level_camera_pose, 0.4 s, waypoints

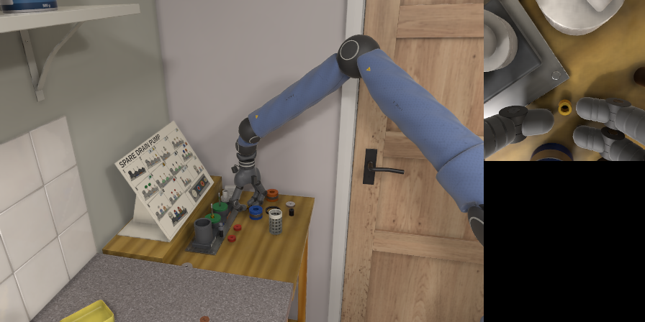R -8 787 1332, -1 100 0, 80 1 61, 19, tips 0 -22 159, 15 20 160, -15 20 161. Base. Camera 795, -2 40 92, 100 4 0
R498697583499600500580501561019t500500500i500500500m500500500 B500500500

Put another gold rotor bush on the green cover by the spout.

R498697583499600499580501561005t500508500i500493500m500491499
